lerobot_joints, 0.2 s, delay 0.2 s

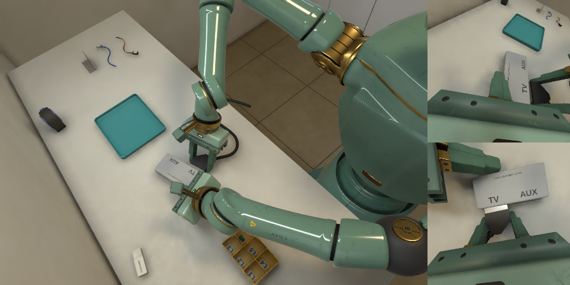R joints -14 122 18 124 103 -49 47, 518 -316 17, 39 13 -91, 33 -94 1, 46. L joints 108 -21 -108 41 140 -31 159, 614 -293 31, 22 -80 -56, -95 -31 6, 0. Torso joints 181. Camera 648 23 695, -24 -46 -85, -78 62 -11
{"right_j1.pos": -14.0, "right_j2.pos": 122.0, "right_j3.pos": 18.3, "right_j4.pos": 124.3, "right_j5.pos": 102.8, "right_j6.pos": -48.6, "right_j7.pos": 47.1, "right_grip.pos": 42, "left_j1.pos": 107.8, "left_j2.pos": -20.7, "left_j3.pos": -108.1, "left_j4.pos": 41.3, "left_j5.pos": 139.9, "left_j6.pos": -30.9, "left_j7.pos": 159.4, "left_grip.pos": 0, "t1.pos": 181.5}

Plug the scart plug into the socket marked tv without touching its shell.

{"right_j1.pos": -15.7, "right_j2.pos": 123.3, "right_j3.pos": 19.6, "right_j4.pos": 122.9, "right_j5.pos": 103.4, "right_j6.pos": -47.7, "right_j7.pos": 46.6, "right_grip.pos": 33, "left_j1.pos": 108.0, "left_j2.pos": -20.7, "left_j3.pos": -108.6, "left_j4.pos": 42.2, "left_j5.pos": 139.5, "left_j6.pos": -30.0, "left_j7.pos": 160.0, "left_grip.pos": 0, "t1.pos": 181.5}
